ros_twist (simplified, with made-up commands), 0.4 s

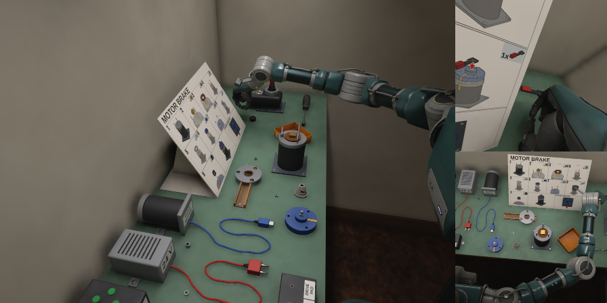R 655 -534 56, 1 0 -100, 80 -60 1, 1, tips 18 34 106, 18 57 108, 7 44 69, -10 41 61, -22 40 56. Base. Camera 387 577 682, 23 -77 -59, -96 -26 -4

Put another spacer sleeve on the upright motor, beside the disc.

twist: {linear: {x: -0.159, y: 0.144, z: 0.139}, angular: {x: 0.00, y: 0.00, z: 0.00}}
gripper: {position: 0.000}
thumb: {thumb_x: 0.000, thumb_y: 0.000, thumb_z: 0.000}
index: {index_x: 0.000, index_y: 0.000, index_z: 0.000}
middle: {middle_x: 0.000, middle_y: 0.000, middle_z: 0.000}
ring: {ring_x: 0.000, ring_y: 0.000, ring_z: 0.000}
little: {little_x: 0.000, little_y: 0.000, little_z: 0.000}
cmd_vel: {linear: {x: 0.000, y: 0.000}, angular: {z: 0.000}}
